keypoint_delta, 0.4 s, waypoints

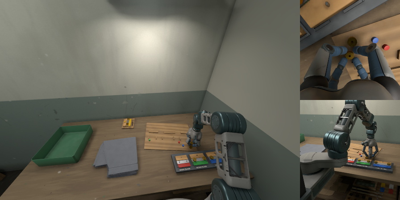R 352 745 532, 0 100 0, -42 0 91, 29, tips 0 -24 157, 24 0 158, 0 24 158, -24 0 157. Base. Camera 772, 0 52 85, 100 0 0

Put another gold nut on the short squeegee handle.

R500500500496500508503499492t500505499i493500499m500494499r507500499 B500500500
